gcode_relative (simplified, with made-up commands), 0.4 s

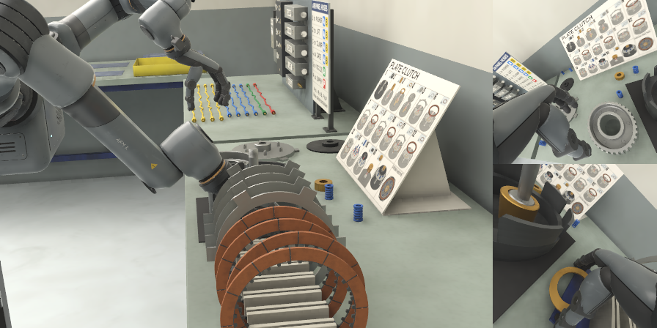R 501 -308 21, 0 -5 -100, 100 7 0, 96, tips 17 -13 122, 29 106 123, 6 107 125, -13 40 67. L 467 121 203, 0 0 -100, -92 -40 0, 70, tips 17 -3 124, 27 -90 125, 6 -90 125, -16 -90 121. Base. Camera 356 -1345 493, 13 95 -29, 99 -15 -4

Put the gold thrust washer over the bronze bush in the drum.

T1 G91 G1 X0.0 Y0.0 Z0.0 A0.0 B0.0 C0.0 S78.5
T1 M100 (thumb) 0.1 11.8 1.3
T1 M100 (index) -1.2 -13.7 1.5
T1 M100 (middle) 0.0 -13.5 -0.1
T2 G91 G1 X0.0 Y0.0 Z0.0 A0.0 B0.0 C0.0 S70.2
